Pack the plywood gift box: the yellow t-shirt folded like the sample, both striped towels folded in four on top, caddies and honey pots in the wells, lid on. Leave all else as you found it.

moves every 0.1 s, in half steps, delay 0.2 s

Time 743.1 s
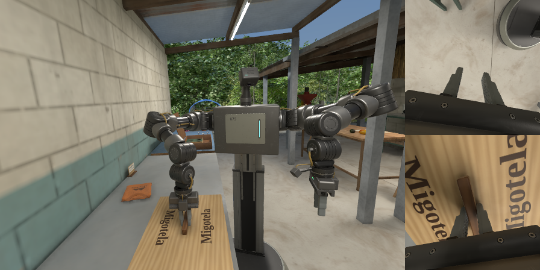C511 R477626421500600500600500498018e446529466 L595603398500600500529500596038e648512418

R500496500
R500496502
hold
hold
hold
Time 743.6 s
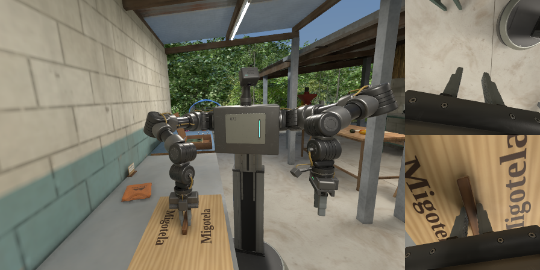C511 R477626421500600500600500498018e446529466 L595603398500600500529500596038e648512418

hold
R500498502
R500502502
R500506502
R500510502
hold
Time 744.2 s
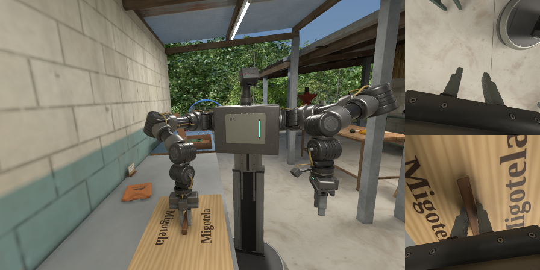C511 R477626421500600500600500498018e446529466 L595603398500600500529500596038e648512418

R500512502
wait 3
R500514502
hold
R500512502
hold
hold
R500514502
R500520502
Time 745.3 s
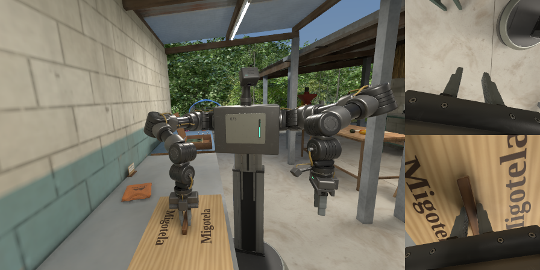C511 R477626421500600500600500498018e446530466 L595603399500600500529500596038e648512418

R500526502
R500530502
R500532502
R500534502
hold
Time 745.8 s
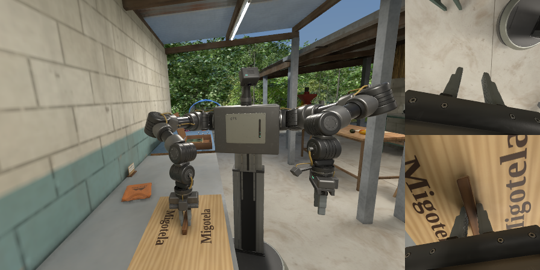C511 R477626421500600499600500498018e446530466 L595602399500600499529500596038e648512418

R500534502
R500536502
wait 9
R500534502
R500526502
R500516502
R500510502
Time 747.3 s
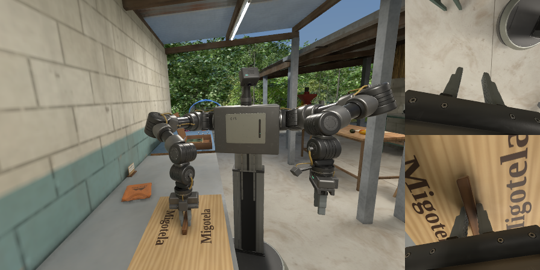C511 R477626421500600499600500498018e446530466 L595602399500600499529500596038e648512418

R502506502
R502504502
hold
R502502502
hold
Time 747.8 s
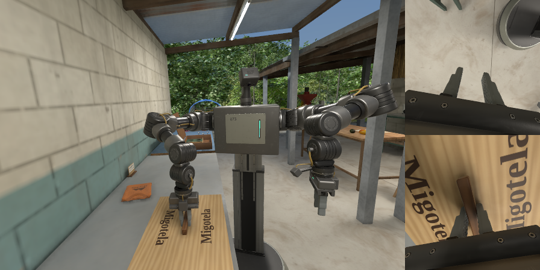C511 R477626421500600499600500498018e446530467 L595603398500600500529500596038e648512418

hold
R500496500500500500500
hold
hold
hold
R500500500500500500532
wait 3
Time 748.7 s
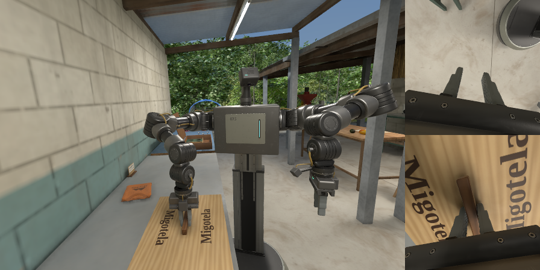C511 R477626421500600499600500498035e446530467 L595602398500600500529500596038e648512418

hold
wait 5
R500502500
R500502500502500500500
hold
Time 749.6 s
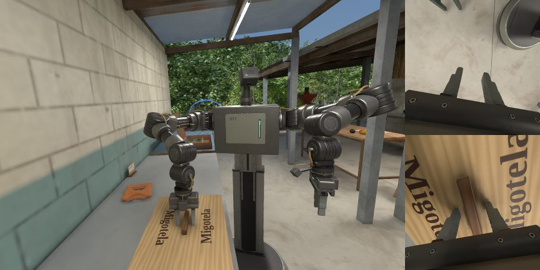C511 R477626421500600499600500498050e446530467 L595603398500600500529500596038e648512418

hold
hold
R500486502500500500508 L500500500500500500509
R500468504500500500525 L500500500500500500526
R500440504
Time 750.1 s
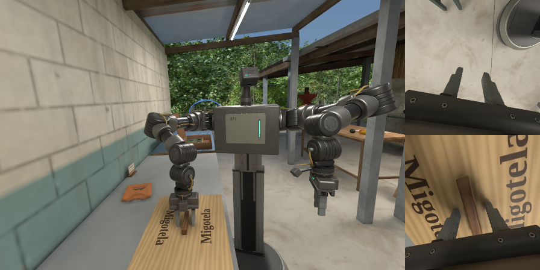C511 R477626421500600500600500498050e446530466 L595603398500600500529500596038e648512418

R499422508500500500515 L500500502500500500518
R500418524
R500428546500498500507e471444535 L500500502500500500509
R498438566e468436543
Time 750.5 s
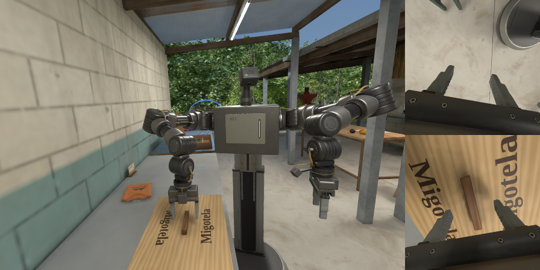C511 R477614422500600500600500498083e444522469 L595603398500600500529500596074e648512418

R499442572500500500507e470438545 L500498500500500500509
R499442576e467446549
R499444576502500498507e467452551 L500500500500500500509
R499444576e475442554
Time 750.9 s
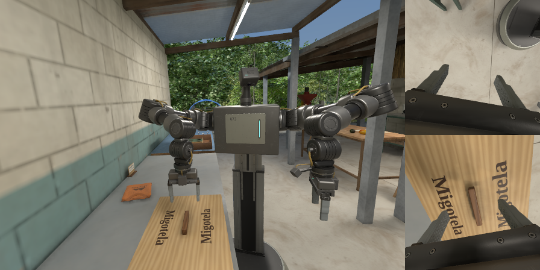C511 R476602434500600499600500498097e438510478 L595603398500600500529500596092e648512418

R499446574502500500504e479440554 L500500500500500500506
R500452568e483452549
R501460556 L502500500500500500503
R500470540 L500500500
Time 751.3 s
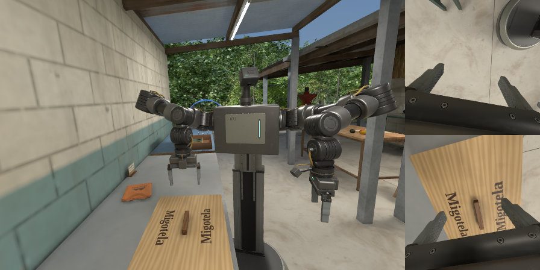C511 R476592448500600499600500498108e433500488 L595603398500600500529500596107e648512418

R500480526
R499488514
R499496506
hold
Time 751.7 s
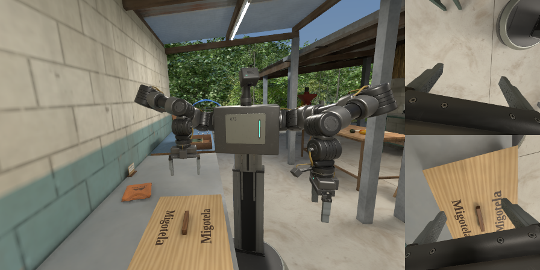C511 R476586456500600500600500499108e431497492 L595603398500600500529500596110e648513418

hold
hold
hold
hold
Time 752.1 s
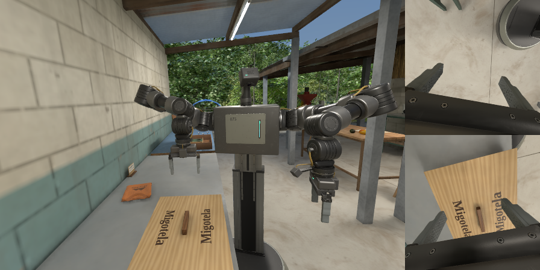C511 R476586456500600500600500498108e431497493 L595603398500600500529500596110e648513418

hold
hold
hold
hold
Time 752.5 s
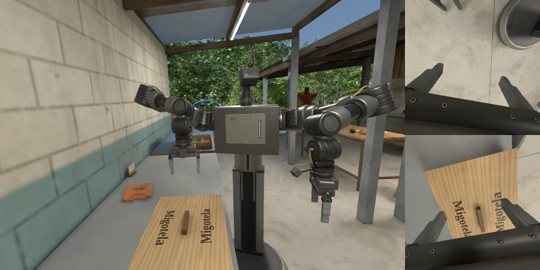C511 R476586456500600500600500498108e431497493 L595603398500600500529500596110e648513418

hold
hold
hold
hold
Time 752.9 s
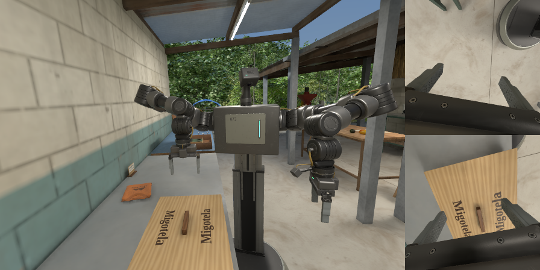C511 R476586456500600500600500498108e431497493 L595603398500600500529500596110e648513418

done
